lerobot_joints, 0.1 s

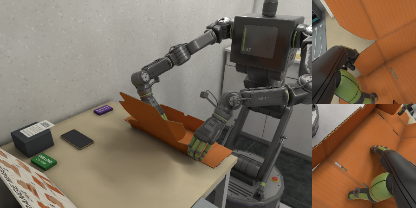R joints 68 17 -53 27 78 -83 -92, 609 -233 816, 4 -23 -97, -6 97 -24, 96, tips 24 13 126, 24 135 106, 5 152 103, -16 135 108, -38 123 85. L joints 63 17 -71 64 42 -53 53, 650 43 833, 0 -22 -98, -100 3 -1, 68, tips 15 -6 124, 21 -89 125, 4 -88 125, -12 -89 121, -27 -90 109. Torso joints 415. Base. Camera 1305 448 1402, -65 -62 -44, -68 73 -2
{"right_j1.pos": 68.4, "right_j2.pos": 16.9, "right_j3.pos": -52.8, "right_j4.pos": 27.0, "right_j5.pos": 77.5, "right_j6.pos": -83.0, "right_j7.pos": -91.7, "right_grip.pos": 100, "right_thumb_x.pos": 24.1, "right_thumb_y.pos": 12.9, "right_thumb_z.pos": 125.7, "right_index_x.pos": 24.5, "right_index_y.pos": 135.2, "right_index_z.pos": 105.8, "right_middle_x.pos": 4.9, "right_middle_y.pos": 151.9, "right_middle_z.pos": 103.2, "right_ring_x.pos": -16.0, "right_ring_y.pos": 134.9, "right_ring_z.pos": 107.8, "right_little_x.pos": -38.1, "right_little_y.pos": 123.3, "right_little_z.pos": 85.3, "left_j1.pos": 63.3, "left_j2.pos": 16.6, "left_j3.pos": -71.0, "left_j4.pos": 63.6, "left_j5.pos": 42.4, "left_j6.pos": -52.9, "left_j7.pos": 53.0, "left_grip.pos": 71, "left_thumb_x.pos": 15.3, "left_thumb_y.pos": -5.6, "left_thumb_z.pos": 124.1, "left_index_x.pos": 20.9, "left_index_y.pos": -88.6, "left_index_z.pos": 125.4, "left_middle_x.pos": 4.2, "left_middle_y.pos": -88.2, "left_middle_z.pos": 125.5, "left_ring_x.pos": -12.3, "left_ring_y.pos": -88.6, "left_ring_z.pos": 121.4, "left_little_x.pos": -27.4, "left_little_y.pos": -90.3, "left_little_z.pos": 108.9, "t1.pos": 415.5, "forward.pos": 0.0, "left.pos": 0.0, "turn_left.pos": 0.0}

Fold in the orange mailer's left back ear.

{"right_j1.pos": 68.4, "right_j2.pos": 15.2, "right_j3.pos": -55.5, "right_j4.pos": 25.0, "right_j5.pos": 74.4, "right_j6.pos": -82.0, "right_j7.pos": -90.4, "right_grip.pos": 100, "right_thumb_x.pos": 24.2, "right_thumb_y.pos": 12.5, "right_thumb_z.pos": 125.7, "right_index_x.pos": 24.1, "right_index_y.pos": 131.8, "right_index_z.pos": 109.1, "right_middle_x.pos": 3.4, "right_middle_y.pos": 137.9, "right_middle_z.pos": 115.2, "right_ring_x.pos": -13.1, "right_ring_y.pos": 130.0, "right_ring_z.pos": 110.8, "right_little_x.pos": -38.2, "right_little_y.pos": 122.8, "right_little_z.pos": 85.5, "left_j1.pos": 61.9, "left_j2.pos": 18.8, "left_j3.pos": -73.1, "left_j4.pos": 71.9, "left_j5.pos": 38.6, "left_j6.pos": -56.4, "left_j7.pos": 59.7, "left_grip.pos": 70, "left_thumb_x.pos": 15.9, "left_thumb_y.pos": -6.2, "left_thumb_z.pos": 124.6, "left_index_x.pos": 20.9, "left_index_y.pos": -88.7, "left_index_z.pos": 125.5, "left_middle_x.pos": 4.3, "left_middle_y.pos": -88.9, "left_middle_z.pos": 125.5, "left_ring_x.pos": -12.2, "left_ring_y.pos": -89.3, "left_ring_z.pos": 121.7, "left_little_x.pos": -27.9, "left_little_y.pos": -90.6, "left_little_z.pos": 109.0, "t1.pos": 414.8, "forward.pos": 0.1, "left.pos": 0.0, "turn_left.pos": 0.0}
